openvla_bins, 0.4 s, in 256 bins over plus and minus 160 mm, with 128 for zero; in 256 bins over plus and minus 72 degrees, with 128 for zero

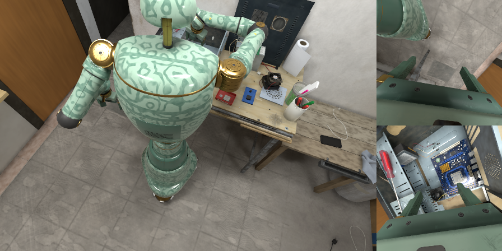R 37 -485 1222, -7 17 98, 83 55 -4, 86. L -469 -120 1286, -6 49 87, -99 -16 2, 110. Base. Camera 1934, 8 -48 -87

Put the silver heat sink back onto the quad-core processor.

76 144 94 143 110 76 199 128 128 128 128 128 128 255 128 128 128
